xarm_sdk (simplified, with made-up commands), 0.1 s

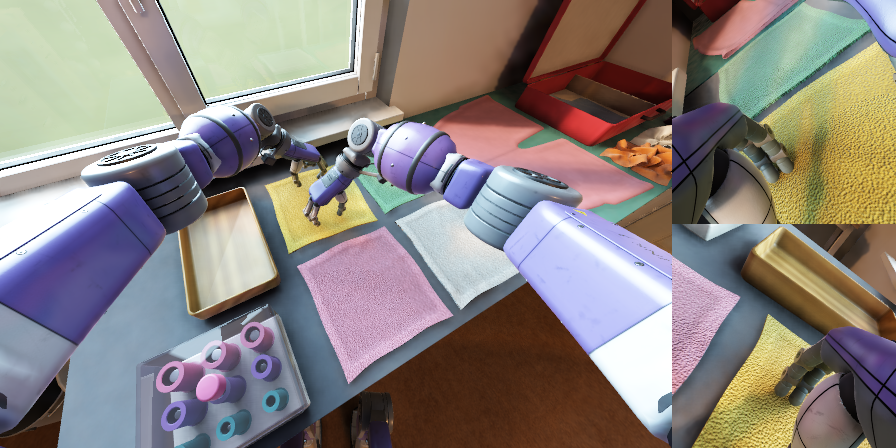R 541 20 17, 0 0 -100, -40 92 0, 51, tips 15 13 125, 24 80 125, 6 80 125, -10 40 66. L 678 78 17, 0 0 -100, -40 92 0, 51, tips 15 -13 125, 24 -79 125, 7 -79 125, -10 -40 66. Base. Head 0 55. Camera 181 0 495, 57 0 -82, 0 -100 0
right.set_servo_cartesian([541.2, 20.1, 17.1, -180.0, 0.1, -156.6])
right.set_gripper_position(455)
right.move_thumb(14.6, 13.5, 124.6)
right.move_index(23.6, 79.9, 125.2)
right.move_middle(6.5, 80.0, 125.0)
right.move_ring(-9.8, 40.2, 65.6)
left.set_servo_cartesian([677.6, 78.4, 16.7, -179.9, -0.1, -156.6])
left.set_gripper_position(451)
left.move_thumb(14.9, -13.1, 124.6)
left.move_index(24.0, -79.1, 125.2)
left.move_middle(6.6, -79.1, 125.0)
left.move_ring(-10.0, -39.8, 65.6)
base.move(0.0, 0.0, 0.0)
head.move(-0.1, 55.0)

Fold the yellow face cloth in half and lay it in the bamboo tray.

right.set_servo_cartesian([541.2, 19.1, 14.1, -179.9, 0.0, -156.6])
right.move_thumb(14.8, 13.5, 124.7)
right.move_index(24.2, 80.1, 124.8)
right.move_middle(6.5, 79.9, 125.2)
right.move_ring(-9.9, 40.6, 65.1)
left.set_servo_cartesian([677.5, 78.4, 12.7, -179.9, -0.1, -156.6])
left.set_gripper_position(446)
left.move_thumb(14.9, -13.7, 124.6)
left.move_index(24.0, -79.6, 125.2)
left.move_middle(6.5, -79.5, 124.6)
left.move_ring(-9.9, -39.8, 65.7)
head.move(-0.3, 55.0)
